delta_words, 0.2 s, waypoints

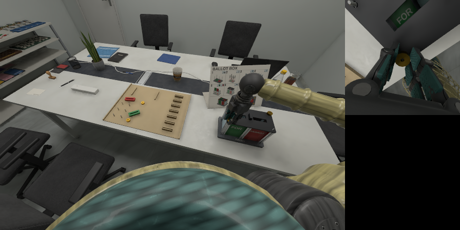R 319 542 411, 1 100 0, 31 0 -95, 24. Base. Head -15 51. Camera 714, 0 78 63, 100 0 0

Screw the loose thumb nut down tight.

R near 1 cw 26 close 24 B500500500 E500500
